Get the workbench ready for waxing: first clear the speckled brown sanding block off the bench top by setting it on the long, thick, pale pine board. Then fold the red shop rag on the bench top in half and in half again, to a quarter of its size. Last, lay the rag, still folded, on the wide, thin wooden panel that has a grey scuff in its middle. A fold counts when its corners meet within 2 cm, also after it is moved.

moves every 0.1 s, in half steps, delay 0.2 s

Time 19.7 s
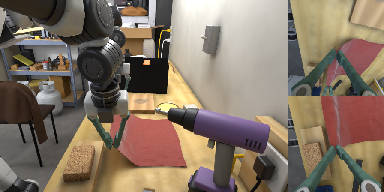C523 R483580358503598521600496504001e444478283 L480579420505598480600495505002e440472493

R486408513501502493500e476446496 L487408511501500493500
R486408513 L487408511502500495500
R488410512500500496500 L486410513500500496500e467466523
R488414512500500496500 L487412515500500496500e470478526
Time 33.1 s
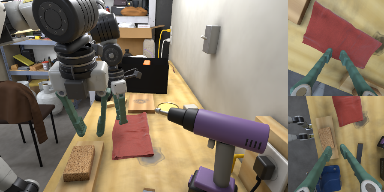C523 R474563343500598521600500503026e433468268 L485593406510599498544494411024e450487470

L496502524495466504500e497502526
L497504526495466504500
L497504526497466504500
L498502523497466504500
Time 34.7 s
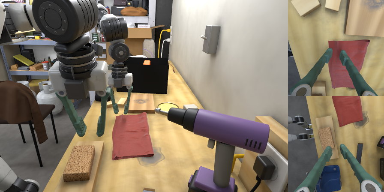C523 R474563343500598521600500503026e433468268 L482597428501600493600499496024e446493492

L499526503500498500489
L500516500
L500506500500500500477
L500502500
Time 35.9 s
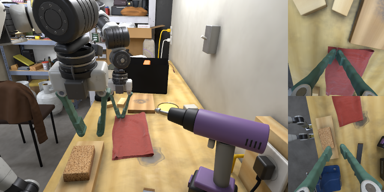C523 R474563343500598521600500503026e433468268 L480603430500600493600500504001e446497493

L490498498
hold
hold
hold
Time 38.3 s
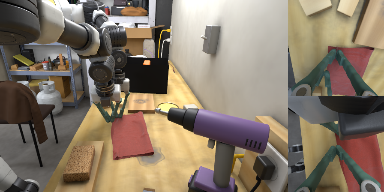C523 R472600415499594535600498507000e452498322 L478603430500600493600501504001e446497493

R501516502 L497490499
L496482500
L494480501
L489486501
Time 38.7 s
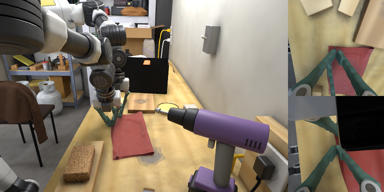C523 R472603416500593536600497507000e452500323 L478601429500600493600500504001e446496494

L488500499
L488514499e500500500
L488522499
L493518499
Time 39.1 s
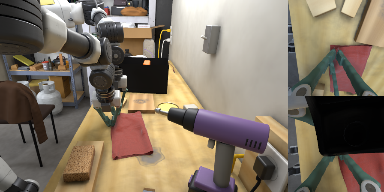C523 R472603416500593536600497507000e452500323 L475601429500600493600500504001e445495494

L496510500
hold
hold
hold
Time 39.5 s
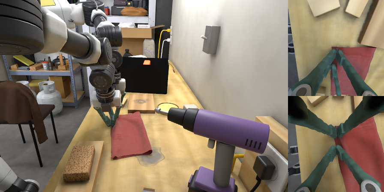C523 R472603416500593536600497507000e452500323 L474603429500600493600500504001e446496495

L497498499
L496498500
L496500500
L496502500500500500519
L497502499
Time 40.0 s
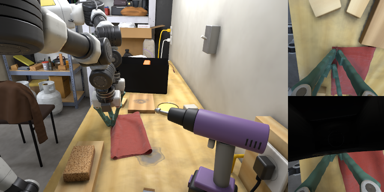C523 R472603416500593536600497507000e452500323 L473603429500600493600500504001e445496495

R499502498 L500500500500500500525
R499496498 L500496500
R496488497 L500490500
R496472491 L502480499
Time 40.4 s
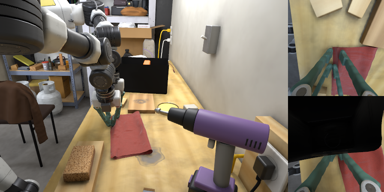C523 R472603416500593536600497507000e452500323 L472603429500600493600500503026e445496495

R493460481 L504470498
R491458473 L509468496
R492462470 L511470495
R496478482 L508482494
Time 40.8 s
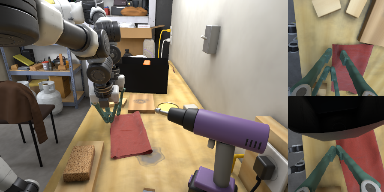C523 R471596412500593536600497507000e452495318 L474597429500600493600500504026e445493495

hold
hold
L501500502
R501498497 L500500500500500500520
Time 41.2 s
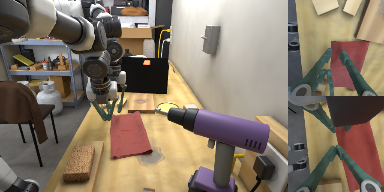C523 R470593410500593536600498507000e452493315 L475595428500600493600500504026e445492494

R501492488 L503500496500504500500
R499484476 L506500495499510498500
R500468453e495472453 L513500489501518497500
R501456433e488460435 L522500485503526496500
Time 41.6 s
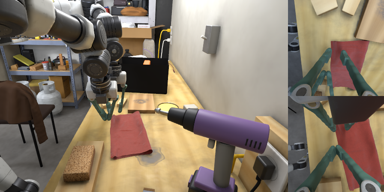C523 R470591407500593536600497507000e452492312 L475595427500600493600500500038e445492494

R502448419 L526500481503532496500
R501448411498500501500 L525500479503536496500
R503454405494500501500 L523502480503536496500
R507458405492500502500e473458435 L526500481503536496500e508486463
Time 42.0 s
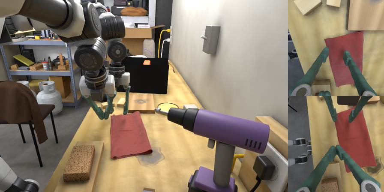C523 R470580390500594535600497506000e449483295 L480595424501600495597498476046e447491487

R508464403490500503500e471460441 L527500482503536496500
R508466398489500501500e468464440 L526500481501536497500
R508466398489498501500e467468447 L526500481503536496500
R510468402489498501500e467470451 L528498480503536496500
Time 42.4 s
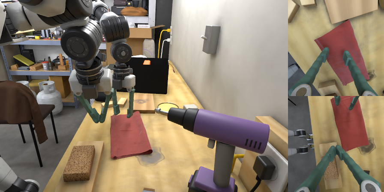C523 R472572368500596530600498506000e442475281 L486595419501600496587497450046e449488479

R508470407489500501500e467472456 L526500481503536496500
R506472417491500500500e470478461 L526500481503536496500
R504480440494500501500e479484475 L525500479503536496500
R505488464496500500500 L528500480503534496500
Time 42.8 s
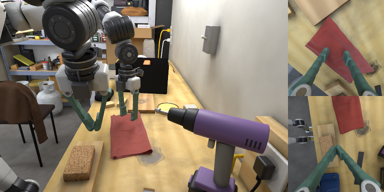C523 R473565348500597523600498507000e434470269 L492595415503600498569496428046e450487470

R503496483 L526502481504534498500
L526502481504536498500
R500500500498500501500 L525498479504536498500
L526500481504536498500
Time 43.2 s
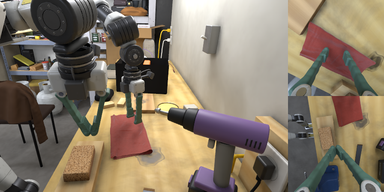C523 R474563343500598521600498507000e433468267 L498595410504600499547498412046e451486461

L526500481503536496500
L524504481503534496500
L518522487502524499500
L511540490502514499500
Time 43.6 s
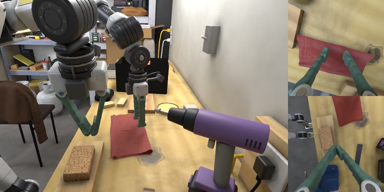C523 R474563343500598521600499507000e433468268 L504595406505600501521500402046e451486452

L505542497
L502532499
L501518502
L498502501
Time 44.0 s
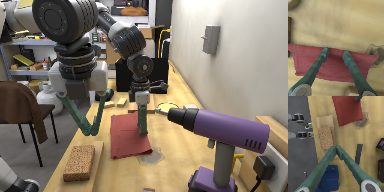C523 R474563343500598521600499507000e433468268 L505603405505600501515500401046e451492448

L498494501
L498480501
L488462497
L470454493499500498500e495454522
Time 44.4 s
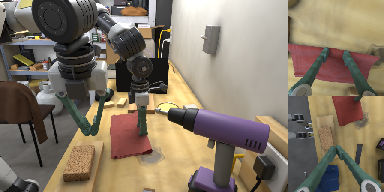C523 R474563343500598521600499507000e433468268 L505601405505600501515500401046e451491449

L447464488501500493500e492454529
R500498500 L431480487501500493500e493464530
L426488485501500493500
L431490487502500495500
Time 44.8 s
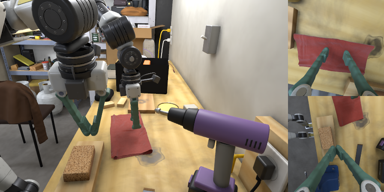C523 R474563343500598521600499507000e433468268 L494594402510600501515500401046e450481455

L450492489501500497500
L470496493501500497500
L486500498
hold
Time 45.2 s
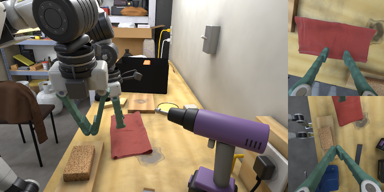C523 R474563343500598521600499507000e433468268 L483592400514599502515500401046e449478458

L500500500
hold
L500502500
L500508500
L502516499
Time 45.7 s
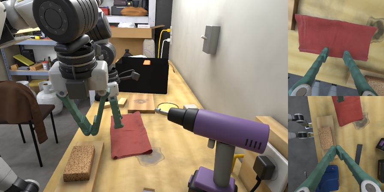C523 R474563343500598521600499507000e433468268 L482592400514599502515500401046e449478458

L502526499
L503532501
L504534500
L504534500
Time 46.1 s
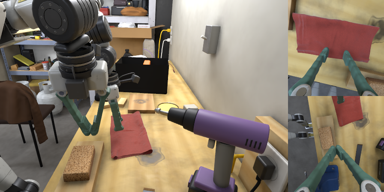C523 R474563343500598521600499507000e433468268 L482597400514599502515500401046e450482457

L503528501
L501520502500500500489
L500510500
L500510500500500500490
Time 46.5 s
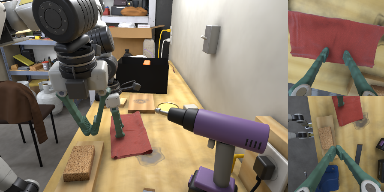C523 R474563343500598521600499507000e433468268 L483603400514599502515500401046e451486456

L500510500500500500490
L501510502500500500490
L501512502500500500490
L500512500500500500490
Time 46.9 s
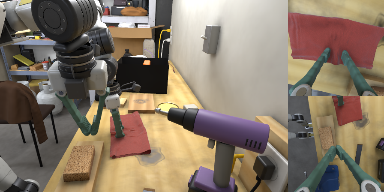C523 R474563343500598521600499507000e433468268 L483603400514599502515500401036e451486456

L500512500500500500490
L500512500500500500490
L498510501500500500492
L498508501500500500494
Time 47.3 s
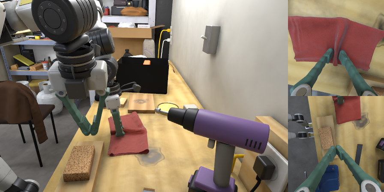C523 R474563343500598521600499507000e433468268 L483604400514599502515500401014e451487456

hold
hold
L500504500
L500492500
L500478500e496478502
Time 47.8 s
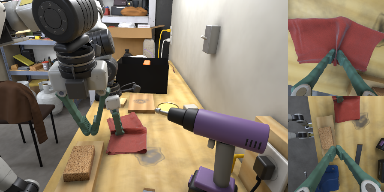C523 R474563343500598521600499507000e433468268 L483604400514599502515500401004e451487456

L503458496500500500495e493464504
L506442490497502499500e490462503
L515438475494506501500
L526436463489510501500
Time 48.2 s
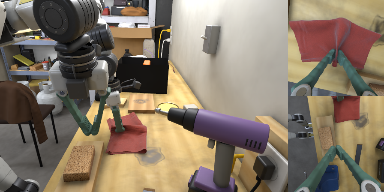C523 R474563343500598521600499507000e433468268 L483598400514599502515499401003e449481457

L532442456485512501500
L535440449484514499500
L534440448483514497500
L531446454483512497500
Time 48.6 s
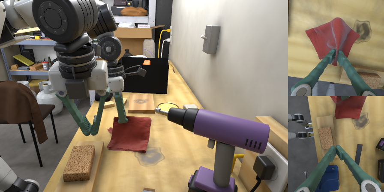C523 R474563343500598521600499507000e433468268 L489584391513599492507491401003e448475457

L524474481488510497500
L517502512492506497500
L510522535493502499500
L504528549e500508551
